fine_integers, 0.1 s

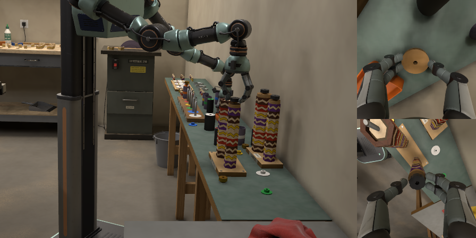R 674 -194 275, 0 0 -100, 99 -10 0, 37, tips 0 -28 145, 12 26 146, -12 27 146. L 396 627 16, -1 0 -100, 25 97 0, 47, tips 0 31 145, 12 -33 146, -12 -33 146. Base. Camera 1111 -1780 594, -37 90 -24, 92 39 5
67406,-19366,27534,23323,21006,3,3700,0,-2763,14522,1152,2642,14626,-1151,2652,14591,39565,62677,1622,-3913,-31121,32,4681,0,3099,14493,1151,-3301,14624,-1151,-3281,14612,0,0,0

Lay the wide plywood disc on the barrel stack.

67413,-19440,27534,17372,26151,-5,3720,0,-2756,14520,1151,2611,14620,-1151,2627,14585,39494,62809,1355,-3875,-31117,-69,3182,0,1788,14180,1151,-2095,14423,-1152,-2177,14413,9,-21,0
